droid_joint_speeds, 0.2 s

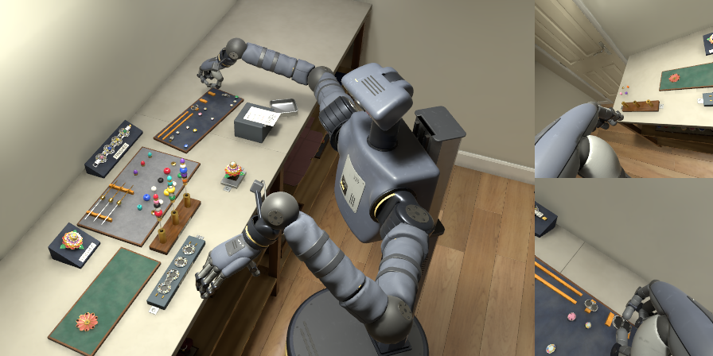R joints 140 111 -120 82 57 -68 21, 359 -766 109, 3 -3 -100, 68 -73 4, 6, tips 18 32 106, 18 61 108, 7 44 65, -10 41 58, -22 41 52. L joints 110 57 -68 98 82 -98 39, 531 301 374, 0 0 -100, -100 0 0, 96, tips 15 12 123, 21 -106 124, 4 -106 125, -13 -107 122, -28 -104 102. Torso joints 660. Base. Camera 676 1073 1420, -20 -69 -69, -96 27 1

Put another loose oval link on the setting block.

[0.07, 0.08, 0.10, 0.84, -0.25, -0.57, 0.58, 1.00, 0.000, 0.000, 0.000, 0.000, 0.000, 0.000, 0.000, 0.000, 0.000, 0.000, 0.000, 0.000, 0.000, 0.000, 0.000, 0.00, 0.00, 0.00, 0.00, 0.00, 0.00, 0.00, 0.00, 0.000, 0.000, 0.000, 0.000, 0.000, 0.000, 0.000, 0.000, 0.000, 0.000, 0.000, 0.000, 0.000, 0.000, 0.000, 0.001, 0.000, 0.000, 0.00]
